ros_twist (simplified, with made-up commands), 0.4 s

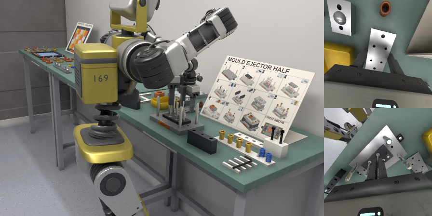R 268 131 95, 0 0 -100, 30 96 0, 5. L 413 257 13, 1 0 -100, 20 -98 0, 58. Base. Camera -265 -1011 488, 38 87 -32, 92 -38 4

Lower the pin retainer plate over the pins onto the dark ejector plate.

right_twist: {linear: {x: 0.000, y: 0.000, z: 0.002}, angular: {x: 0.00, y: 0.00, z: 0.00}}
right_gripper: {position: 0.018}
left_twist: {linear: {x: 0.000, y: 0.000, z: 0.000}, angular: {x: 0.00, y: 0.00, z: 0.00}}
left_gripper: {position: 0.046}
cmd_vel: {linear: {x: 0.000, y: 0.000}, angular: {z: 0.000}}
